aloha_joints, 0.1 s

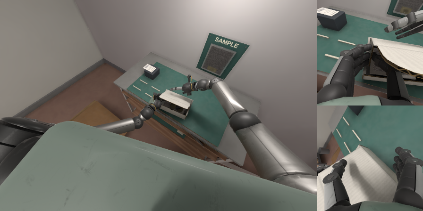R joints 50 9 -46 41 -54 -11 150, 695 19 135, 25 63 -74, 53 -73 -44, 118, tips 0 -69 145, 23 67 147, 0 67 147, -23 67 147. L joints 7 33 -55 99 30 -28 126, 581 134 135, 89 -17 -42, -15 -99 7, 0, tips 0 9 144, 23 -4 145, 0 -6 145, -23 -7 146. Torso joints 916. Base. Head 16 60. Camera 120 20 826, 48 14 -86, 28 -96 0
[0.122, 0.581, -0.965, 1.726, 0.529, -0.489, 2.198, 0.00, 0.000, 0.009, 0.144, 0.023, -0.004, 0.145, 0.000, -0.006, 0.145, -0.023, -0.007, 0.146, 0.881, 0.155, -0.803, 0.719, -0.939, -0.190, 2.622, 0.94, 0.000, -0.069, 0.145, 0.023, 0.067, 0.147, 0.000, 0.067, 0.147, -0.023, 0.067, 0.147, 0.916, 0.000, 0.000, 0.000, 0.282, 1.041]

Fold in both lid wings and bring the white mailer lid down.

[0.118, 0.583, -0.964, 1.730, 0.534, -0.483, 2.197, 0.00, 0.000, 0.010, 0.144, 0.023, -0.005, 0.145, 0.000, -0.007, 0.145, -0.023, -0.008, 0.146, 0.861, 0.168, -0.789, 0.753, -0.947, -0.198, 2.644, 0.93, 0.000, -0.069, 0.144, 0.023, 0.066, 0.147, 0.000, 0.067, 0.147, -0.023, 0.067, 0.147, 0.916, 0.000, 0.000, 0.000, 0.281, 1.040]
